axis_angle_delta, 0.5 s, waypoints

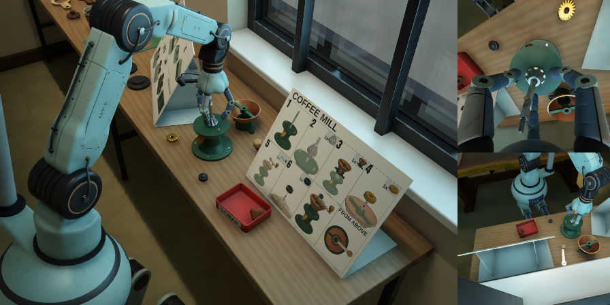R 464 41 130, -14 -6 -99, 91 38 -15, 55, tips 0 -33 146, 33 19 146, -31 18 146. Camera -315 -752 988, 54 50 -67, 68 -74 -1

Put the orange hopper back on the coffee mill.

position: 1.7 0.0 9.4; rotation: 0.55 -0.84 -0.01 0.7; gripper: 8.2; thumb: 0.0 -2.0 0.0; index: 1.3 0.8 0.0; middle: -1.5 0.9 0.0
